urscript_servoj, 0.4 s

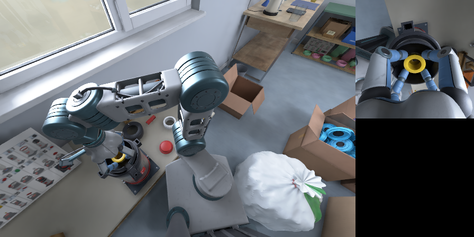R joints -30 -63 -8 115 1 74 108, 187 364 294, 0 0 -100, 97 -25 0, 54, tips 0 -36 157, 37 0 157, 0 37 157, -37 0 157. Torso joints 587. Base. Camera 9 153 785, 53 -8 -84, -14 -99 0
servoj([-0.5282, -1.1081, -0.1471, 2.0092, 0.0110, 1.2837, 1.8787])
rq_move(169)
set_thumb([0.000, -0.036, 0.157])
set_index([0.037, 0.000, 0.157])
set_middle([0.000, 0.037, 0.157])
set_ring([-0.037, 0.000, 0.157])
set_torso([0.587])
set_base([0.000, 0.000, 0.0000])

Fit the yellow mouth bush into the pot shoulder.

servoj([-0.5298, -1.1063, -0.1495, 2.0008, 0.0114, 1.2945, 1.8780])
rq_move(161)
set_thumb([0.000, -0.038, 0.157])
set_index([0.040, 0.000, 0.157])
set_middle([0.000, 0.039, 0.157])
set_ring([-0.039, 0.000, 0.157])
set_base([0.000, 0.000, -0.0001])
